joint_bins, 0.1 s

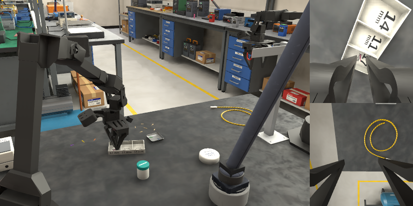R joints 0 -3 99 0 87 -1, 394 -469 198, -4 1 -100, -1 100 1, 66. L joints 46 18 106 -3 57 138, 338 192 20, 2 4 -100, -100 -1 -2, 17. Camera -417 434 513, 82 -42 -40, -46 -89 1

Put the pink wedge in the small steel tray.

128 128 128 128 128 128 255 129 128 129 127 126 129 66
